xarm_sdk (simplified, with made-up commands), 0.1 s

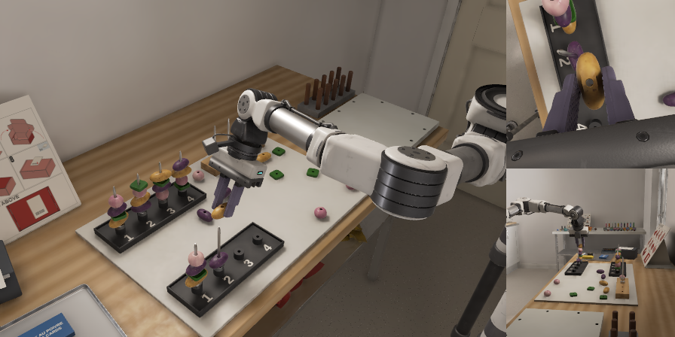R 696 266 990, 10 41 -91, 97 -23 0, 24. Base. Camera 304 924 1643, 36 -73 -58, -88 -47 5
arm.set_servo_cartesian([695.7, 266.3, 990.0, 179.8, -24.8, 76.6])
arm.set_gripper_position(186)
base.move(0.0, 0.0, 0.0)

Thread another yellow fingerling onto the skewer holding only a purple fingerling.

arm.set_servo_cartesian([683.7, 301.3, 1007.0, 180.1, -25.2, 77.5])
arm.set_gripper_position(164)
base.move(0.1, 0.1, 0.0)
